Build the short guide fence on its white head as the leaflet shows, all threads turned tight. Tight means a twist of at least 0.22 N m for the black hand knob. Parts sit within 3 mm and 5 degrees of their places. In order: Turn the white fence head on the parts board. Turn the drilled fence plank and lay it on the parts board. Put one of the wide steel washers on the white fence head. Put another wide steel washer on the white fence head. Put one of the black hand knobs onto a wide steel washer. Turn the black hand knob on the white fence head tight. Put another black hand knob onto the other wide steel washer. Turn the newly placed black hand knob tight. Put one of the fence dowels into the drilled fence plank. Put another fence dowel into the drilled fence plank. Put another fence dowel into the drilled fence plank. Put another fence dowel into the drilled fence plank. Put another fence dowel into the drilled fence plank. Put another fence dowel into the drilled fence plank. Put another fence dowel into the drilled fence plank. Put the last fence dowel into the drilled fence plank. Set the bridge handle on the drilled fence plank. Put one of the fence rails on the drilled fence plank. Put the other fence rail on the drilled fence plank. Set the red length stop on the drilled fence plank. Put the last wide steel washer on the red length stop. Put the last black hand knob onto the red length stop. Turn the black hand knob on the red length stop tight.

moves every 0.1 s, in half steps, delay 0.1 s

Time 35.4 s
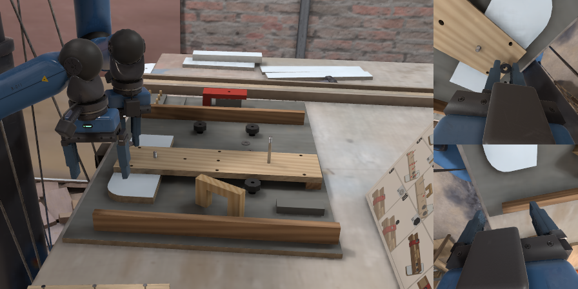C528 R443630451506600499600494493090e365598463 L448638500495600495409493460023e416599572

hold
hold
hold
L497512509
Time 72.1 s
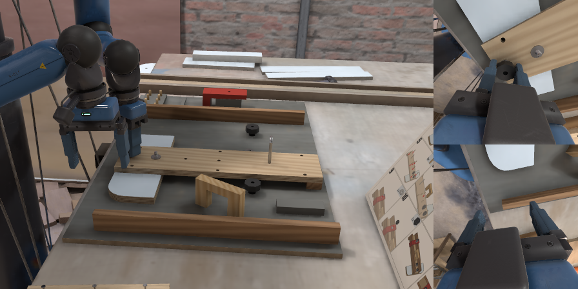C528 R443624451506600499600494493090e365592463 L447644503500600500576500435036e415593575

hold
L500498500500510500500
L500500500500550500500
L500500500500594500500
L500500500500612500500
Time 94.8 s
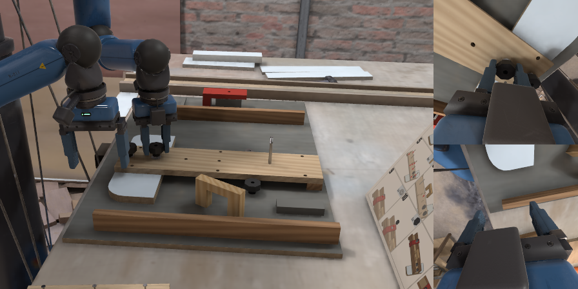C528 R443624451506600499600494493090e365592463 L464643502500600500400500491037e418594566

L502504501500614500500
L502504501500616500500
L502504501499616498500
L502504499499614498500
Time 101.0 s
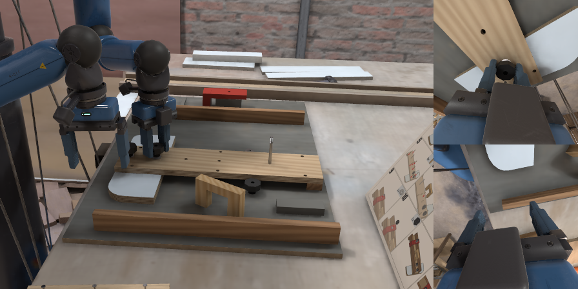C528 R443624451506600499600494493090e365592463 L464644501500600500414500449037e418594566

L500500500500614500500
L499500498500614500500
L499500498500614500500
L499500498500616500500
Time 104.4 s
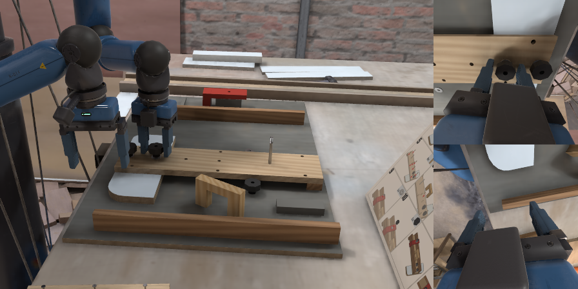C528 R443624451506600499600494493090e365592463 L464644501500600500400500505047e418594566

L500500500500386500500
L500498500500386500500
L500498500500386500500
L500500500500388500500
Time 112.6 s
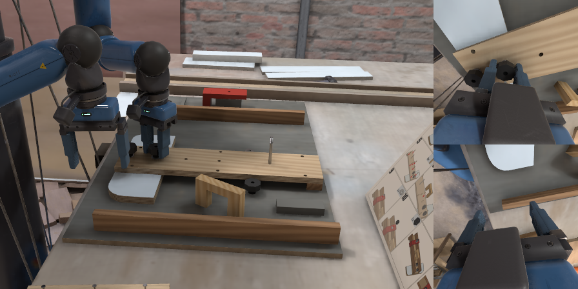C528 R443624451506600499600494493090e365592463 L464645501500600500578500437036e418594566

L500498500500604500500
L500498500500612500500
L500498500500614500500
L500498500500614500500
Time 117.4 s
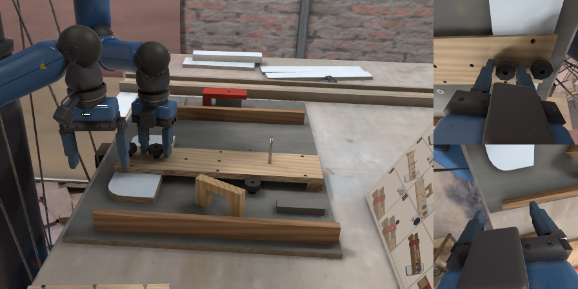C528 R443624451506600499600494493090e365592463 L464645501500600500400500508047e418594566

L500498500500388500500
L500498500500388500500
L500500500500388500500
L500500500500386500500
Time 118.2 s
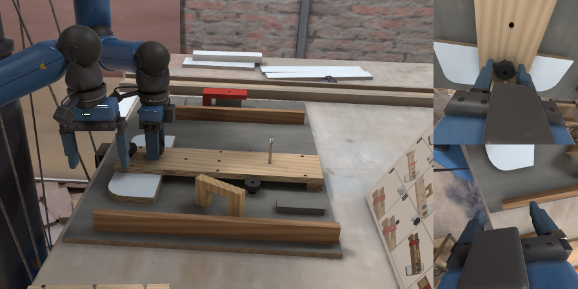C528 R443624451506600499600494493090e365592463 L464644501500600500519500402047e418594566

L500500500500388500500
L500500500500388500500
L500500500499388498500
L500500500499388498500
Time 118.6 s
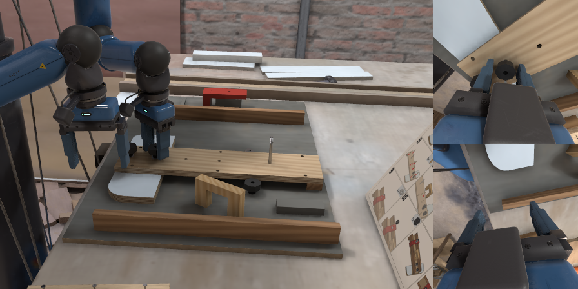C528 R443624451506600499600494493090e365592463 L464645501500600500581500442047e418594566

L500500500500414500460
L500500500500460500460
L500498500500490500460
L500498500500498500460
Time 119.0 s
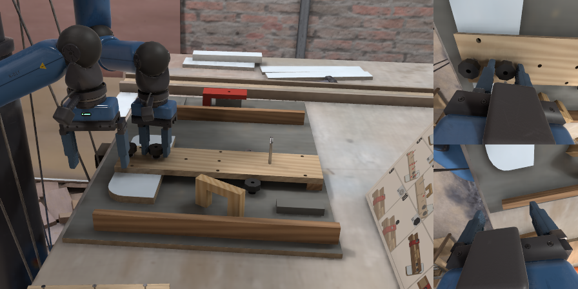C528 R443624451506600499600494493090e365592463 L464645501500600500598500478037e418594566

L500498500500500500490
L500498500500502500490
L500498500500526500490
L500498500500572500500
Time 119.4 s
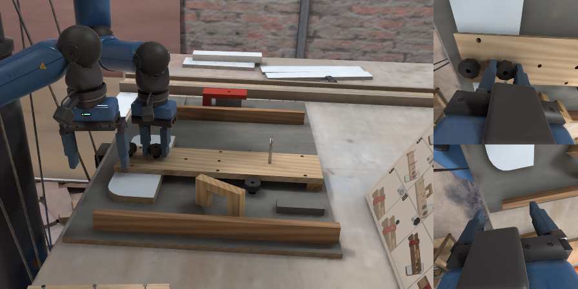C528 R443624451506600499600494493090e365592463 L464645501500600500595500470037e418594566

L500498500500604500500
L500498500500612500500
L500498500500614500500
L500498500500614500500
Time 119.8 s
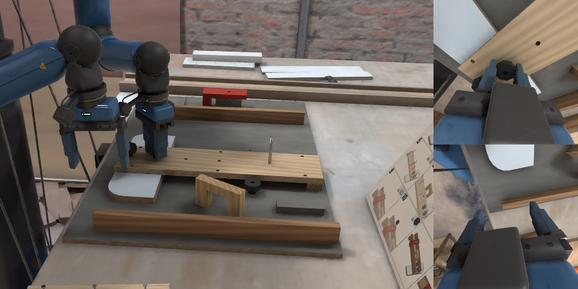C528 R443624451506600499600494493090e365592463 L464645501500600500542500409037e418594566

L500498500500614500500
L500498500500614500500
L500498500500614500500
L500498500500614500500
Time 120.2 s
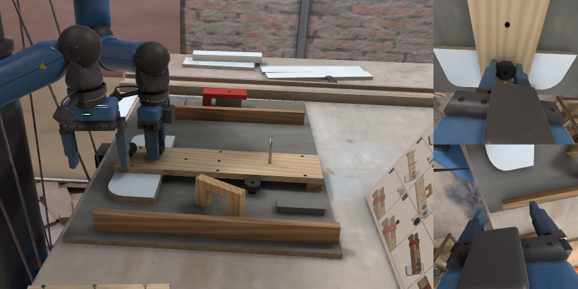C528 R443624451506600499600494493090e365592463 L464645501500600500457500410037e418594566

L500498500500614500500
L500498500500614500500
L500498500500612500500
L500498500500612500500
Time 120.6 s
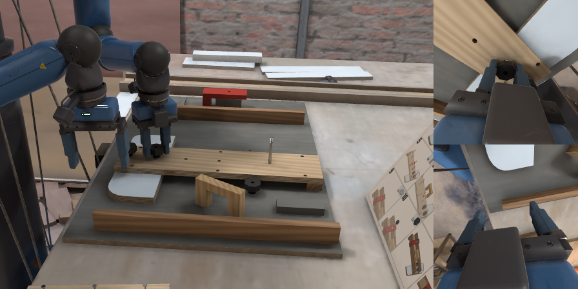C528 R443624451506600499600494493090e365592463 L464645501500600500403500475037e418594566

L500498500500614500500
L500498500500614500500
L500498500500614500500
L500498500499614498500
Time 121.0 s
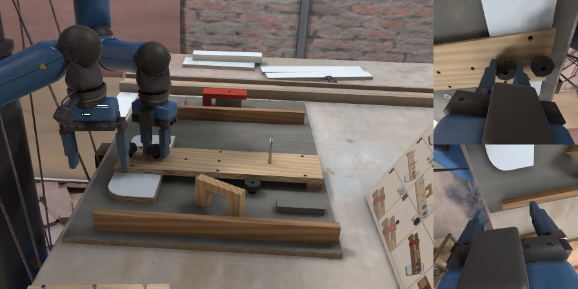C528 R443624451506600499600494493090e365592463 L464645501500600500419500558037e418594566

L500498500499614498500
L500498500500614500500
L500498500500614500500
L500498500499616498500
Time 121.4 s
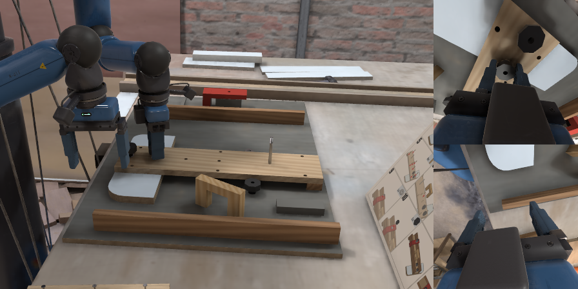C528 R443624451506600499600494493090e365592463 L464645501500600500493500600037e418594566

L500498500499588498500
L500498500500544500500
L498500501500514500490
L498500501500504500490
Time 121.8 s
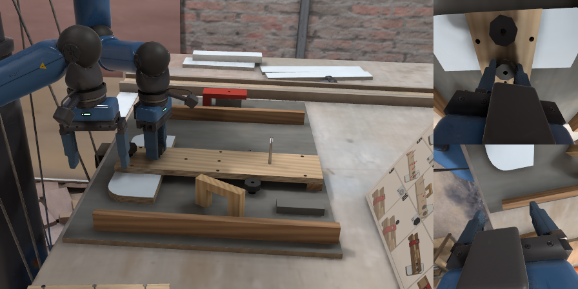C528 R443624451506600499600494493090e365592463 L464645501500600500532500595037e418594566

L498500501500502500490
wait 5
L498500501501542502500
L498500501501576502500
L500500500500554500500
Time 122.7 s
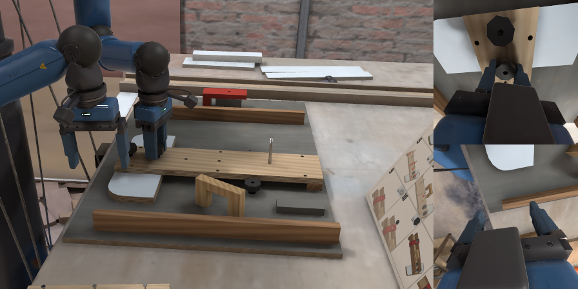C528 R443624451506600499600494493090e365592463 L464645501500600500551500586038e418594566

hold
L499500498500506500500
hold
L500498500500504500511
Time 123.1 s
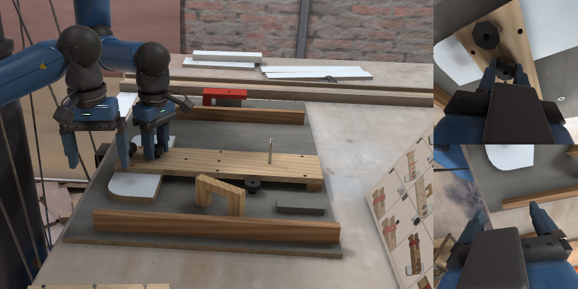C528 R443624451506600499600494493090e365592463 L464645501500600500562500578036e418594566

hold
hold
hold
hold
L500500500
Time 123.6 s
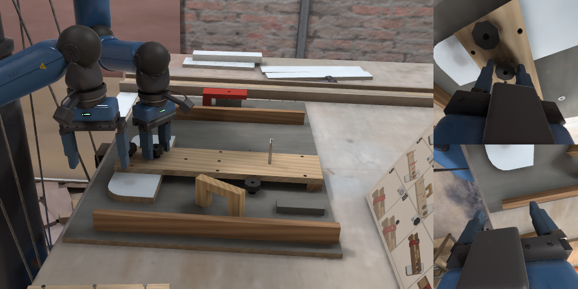C528 R443624451506600499600494493090e365592463 L464645501500600500563500577048e418594566

L500496500
L500478500
L500460500
L500456500500492500500
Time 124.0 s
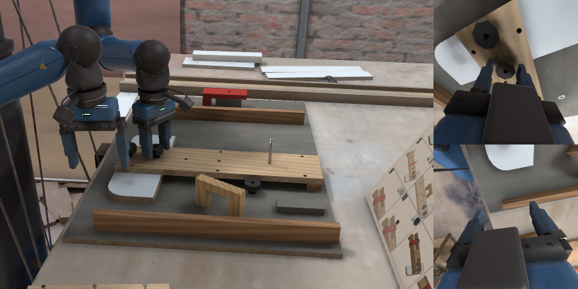C528 R443624451506600499600494493090e365592463 L464641501500600500564500577048e418594566

L500462500500484500500
L500478500500488500500
hold
hold
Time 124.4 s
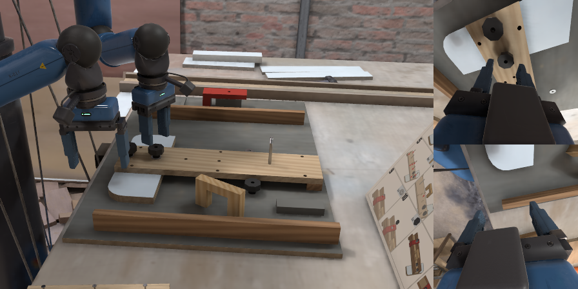C528 R443624451506600499600494493090e365592463 L464635501500600500558500582048e419594565

hold
hold
hold
L500502500
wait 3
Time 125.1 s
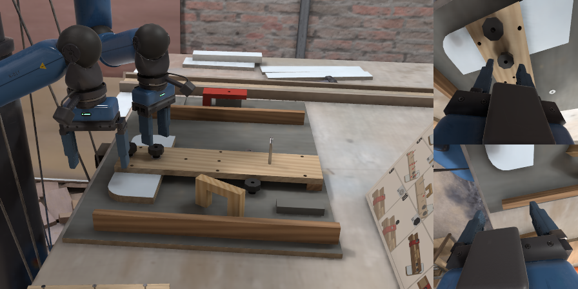C528 R443624451506600499600494493090e365592463 L464635501500600500558500582048e419594565

B501497501
B503488505
B506475511
B509463516
B511453519
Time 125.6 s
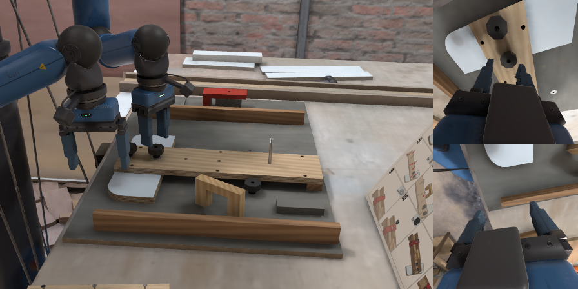C528 R444624446506600499600494496090e365592453 L463635497500600499556501583048e416594556

B513446522
B514443524
L500500500 B514444524
B513447523
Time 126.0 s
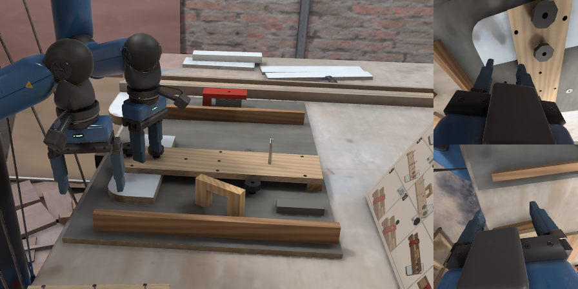C528 R445624424506600500600494503090e366592426 L461635476500600500550500587048e410594533

B512453521
B510462517
B507473512
B503486506
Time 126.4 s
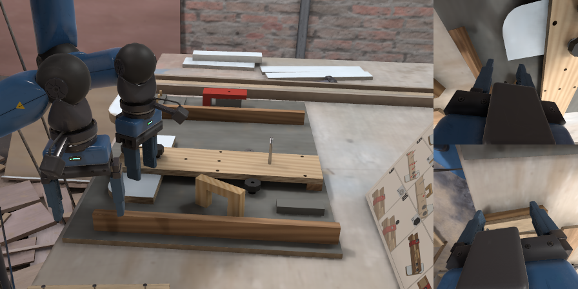C528 R448625408506600501599494508090e369592408 L461635460500600500545500590048e407594516

R500498508498500501500
hold
hold
hold
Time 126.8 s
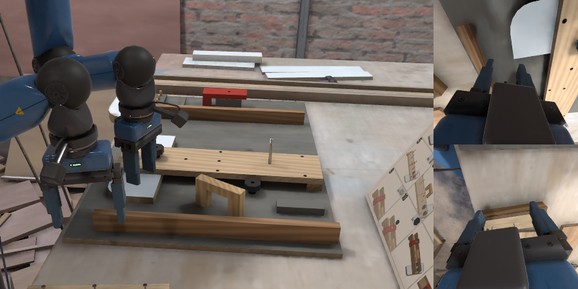C528 R448624407506600500599494509090e370593407 L461635460500600500544500590048e407594516

hold
hold
hold
R499498502
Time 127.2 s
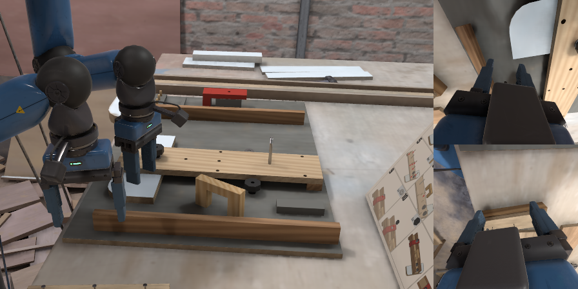C528 R448625406506600500599494509090e369593407 L461635459500600500544500590048e407594515

hold
hold
L509500529500480500500
L520500559500456500496
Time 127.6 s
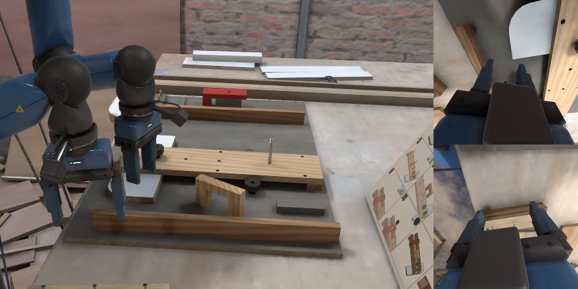C528 R448624407506600500599494509090e369592407 L461635461500600500542500591048e406594516

L526498586500436500500
L530500606500424500494
L529500616500418500500
L526500620502418499493
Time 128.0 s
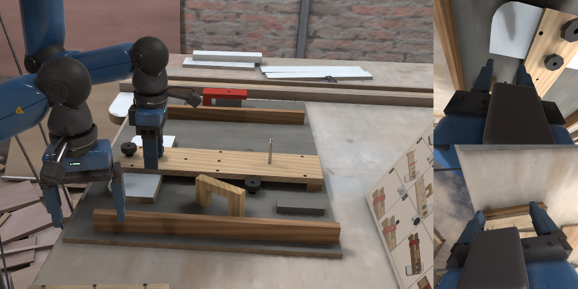C528 R448624407506600500599494509090e369592407 L468635481499600499492501600042e398593518

L521500617504418499500
L517500618504418499500
L514504619502418499500
L510506620502418499496
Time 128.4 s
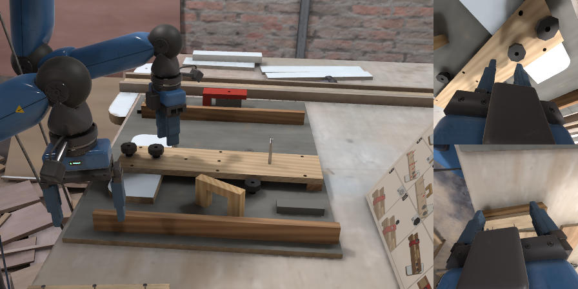C528 R448624407506600500599494509090e369592407 L472635507500600499435501576038e394593512

L506506622502418499500
L502506621502418501497
L499506620502420501500
L495506621504420501500
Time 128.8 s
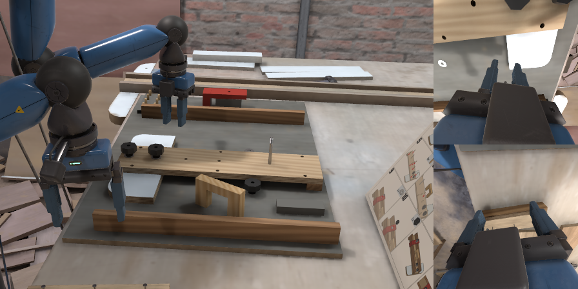C528 R448624407506600500599494509090e369592407 L473637533500600498403500523031e400593508

L491506622504420501500
L487506621502422499496
L483506620502422499500
L480506619502424501500
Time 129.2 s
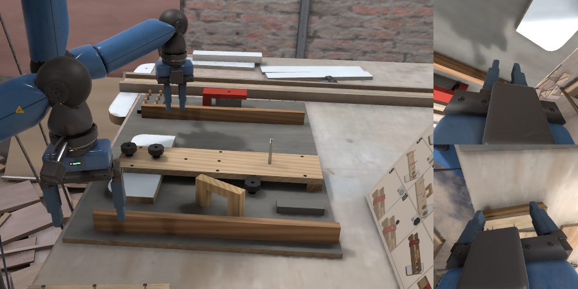C528 R448624407506600500599494509090e369592407 L471639560501600499407500463027e411594512

L476506620502424501500
L474506619502424501496
L471508618501426502500
L468508614500428500500
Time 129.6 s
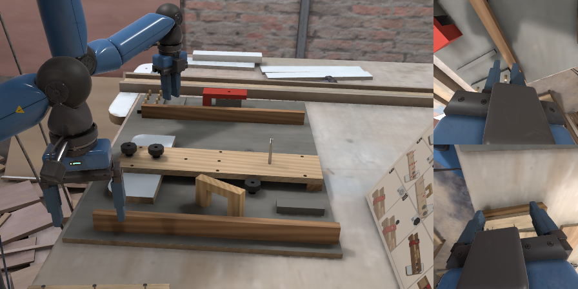C528 R448624407506600500599494509090e369592407 L465641589500600499449499414023e419593525

L466510613502430499500
L467512604502436501497
L473508582502450501500
L482506556502466501500
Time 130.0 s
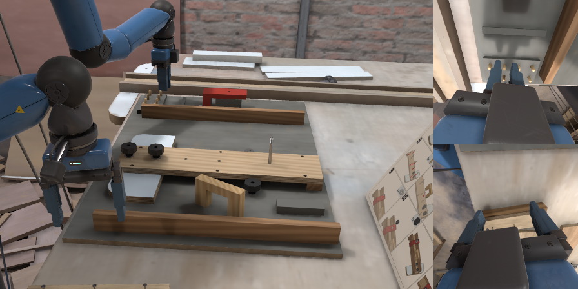C528 R448624407506600500599494509090e369592407 L458643609500600499490499401020e423589539

L492502528502482501500
hold
L501498502
hold
